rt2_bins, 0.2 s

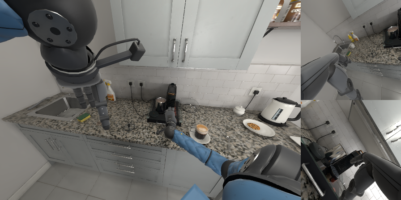R 513 -527 1051, 35 -68 -64, 66 -31 68, 96, tips 17 -13 122, 29 107 123, 6 107 124, -18 107 121. L 360 -66 1386, 0 0 -100, -100 0 0, 96, tips 17 13 122, 29 -106 124, 6 -107 125, -18 -107 121. Camera 98 -53 1551, 72 -49 -50, -56 -83 0

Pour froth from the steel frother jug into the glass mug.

0 149 137 127 100 160 146 0 128 128 128 128 128 128 128 128 128 128 128 128 128 128 128 128 128 128 0 128 128 128 128 128 128 128 128 128 128 128 128
